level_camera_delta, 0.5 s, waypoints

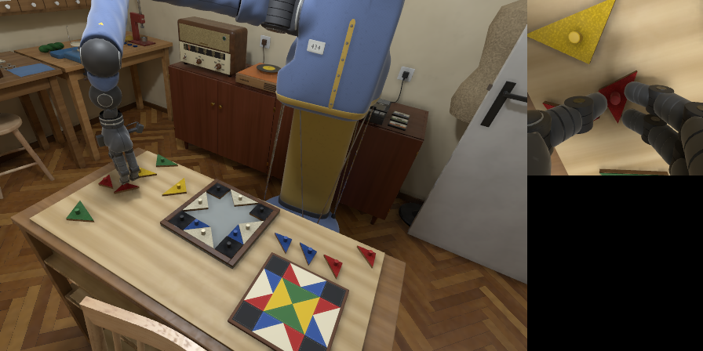R -388 598 743, 0 100 0, 69 0 -73, 16, tips 0 -20 177, 15 19 178, -15 18 178. Base. Camera 663, 6 60 80, 100 -9 0

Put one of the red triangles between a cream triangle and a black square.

R500521500500501500494t500505500i500496500m500495500 B500500500
